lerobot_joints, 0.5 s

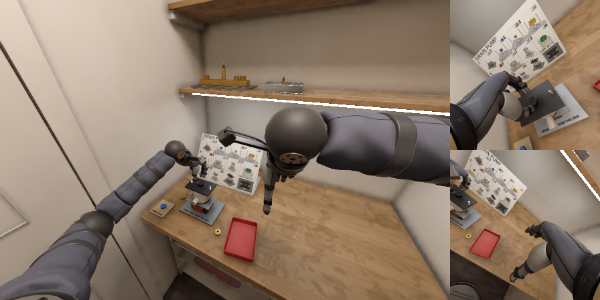R joints 116 15 -84 111 81 -96 95, 440 35 382, 0 0 -100, 100 0 0, 96, tips 15 -12 123, 21 106 124, 4 106 125, -13 107 122, -28 104 102. L joints 44 49 -25 96 50 -81 17, 606 353 202, 0 0 -100, -100 7 0, 32, tips 15 -24 125, 24 -70 125, 6 -70 126, -10 -40 66, -21 -39 60. Torso joints 774. Base. Camera 135 35 653, 81 33 -48, 38 -93 0
{"right_j1.pos": 116.0, "right_j2.pos": 14.7, "right_j3.pos": -84.4, "right_j4.pos": 111.0, "right_j5.pos": 81.0, "right_j6.pos": -96.3, "right_j7.pos": 95.3, "right_grip.pos": 100, "right_thumb_x.pos": 14.9, "right_thumb_y.pos": -12.1, "right_thumb_z.pos": 123.1, "right_index_x.pos": 21.1, "right_index_y.pos": 105.7, "right_index_z.pos": 124.2, "right_middle_x.pos": 3.9, "right_middle_y.pos": 106.3, "right_middle_z.pos": 125.3, "right_ring_x.pos": -12.6, "right_ring_y.pos": 106.7, "right_ring_z.pos": 121.6, "right_little_x.pos": -28.2, "right_little_y.pos": 104.4, "right_little_z.pos": 102.2, "left_j1.pos": 43.8, "left_j2.pos": 49.1, "left_j3.pos": -24.6, "left_j4.pos": 96.0, "left_j5.pos": 49.7, "left_j6.pos": -81.5, "left_j7.pos": 17.1, "left_grip.pos": 33, "left_thumb_x.pos": 15.2, "left_thumb_y.pos": -23.5, "left_thumb_z.pos": 124.6, "left_index_x.pos": 23.9, "left_index_y.pos": -70.3, "left_index_z.pos": 125.4, "left_middle_x.pos": 6.0, "left_middle_y.pos": -70.3, "left_middle_z.pos": 125.6, "left_ring_x.pos": -9.7, "left_ring_y.pos": -40.3, "left_ring_z.pos": 65.6, "left_little_x.pos": -21.4, "left_little_y.pos": -39.1, "left_little_z.pos": 59.6, "t1.pos": 773.8, "forward.pos": 0.0, "left.pos": 0.0, "turn_left.pos": 0.0}

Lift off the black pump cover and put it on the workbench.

{"right_j1.pos": 116.0, "right_j2.pos": 14.6, "right_j3.pos": -84.4, "right_j4.pos": 110.9, "right_j5.pos": 81.0, "right_j6.pos": -96.3, "right_j7.pos": 95.2, "right_grip.pos": 100, "right_thumb_x.pos": 14.9, "right_thumb_y.pos": -12.0, "right_thumb_z.pos": 123.1, "right_index_x.pos": 21.1, "right_index_y.pos": 105.6, "right_index_z.pos": 124.3, "right_middle_x.pos": 3.9, "right_middle_y.pos": 106.3, "right_middle_z.pos": 125.3, "right_ring_x.pos": -12.6, "right_ring_y.pos": 106.7, "right_ring_z.pos": 121.6, "right_little_x.pos": -28.2, "right_little_y.pos": 104.3, "right_little_z.pos": 102.2, "left_j1.pos": 41.9, "left_j2.pos": 49.0, "left_j3.pos": -24.6, "left_j4.pos": 95.8, "left_j5.pos": 49.1, "left_j6.pos": -79.5, "left_j7.pos": 17.0, "left_grip.pos": 32, "left_thumb_x.pos": 15.2, "left_thumb_y.pos": -24.5, "left_thumb_z.pos": 124.6, "left_index_x.pos": 23.9, "left_index_y.pos": -69.3, "left_index_z.pos": 125.4, "left_middle_x.pos": 5.9, "left_middle_y.pos": -70.1, "left_middle_z.pos": 125.6, "left_ring_x.pos": -9.7, "left_ring_y.pos": -40.5, "left_ring_z.pos": 65.6, "left_little_x.pos": -20.9, "left_little_y.pos": -39.2, "left_little_z.pos": 59.1, "t1.pos": 773.8, "forward.pos": 0.1, "left.pos": 0.0, "turn_left.pos": 0.0}
